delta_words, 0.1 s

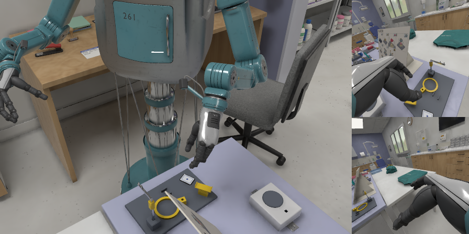R -439 569 764, 73 57 -37, -41 -6 -91, 96, tips 15 -12 123, 21 106 124, 4 106 125. L 33 610 592, -41 91 -5, -15 -2 99, 29, tips 15 -14 125, 16 -73 125, 6 -43 74. Base. Camera 1594, -1 63 78, 100 1 0

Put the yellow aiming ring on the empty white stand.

R right 0 L left 16 down 45 near 17 tipaway 3 ccw 5 tipright 15 close 3t500495500i500499500m500499500 B500500500
